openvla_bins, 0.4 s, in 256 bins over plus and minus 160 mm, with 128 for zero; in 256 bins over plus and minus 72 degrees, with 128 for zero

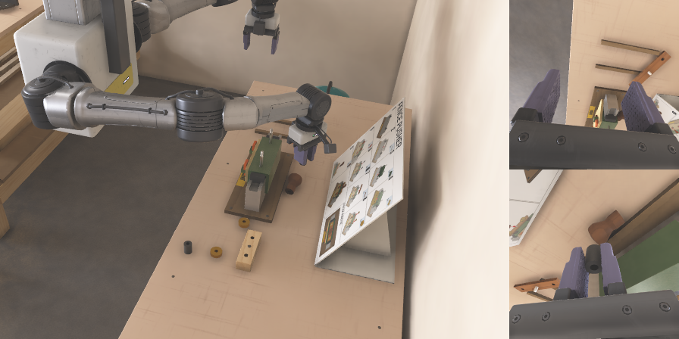R 134 -36 1443, -6 77 63, -77 37 -52, 19. L 18 -382 1641, -6 77 63, 97 20 -15, 75. Base. Camera 989, 6 -77 -63

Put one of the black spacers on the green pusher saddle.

86 70 122 129 109 112 0 128 128 128 128 128 128 203 128 128 128
